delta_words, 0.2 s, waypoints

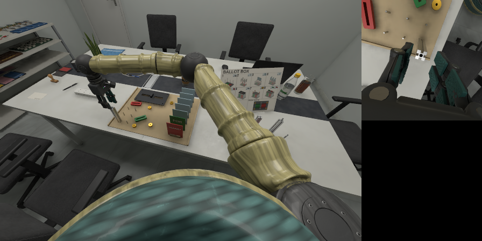R -420 530 561, 1 100 -2, -27 -1 -96, 42. Base. Head -15 51. Camera 712, 0 78 63, 100 0 0

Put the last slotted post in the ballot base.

R down 6 tipaway 0 B500500500 E500500
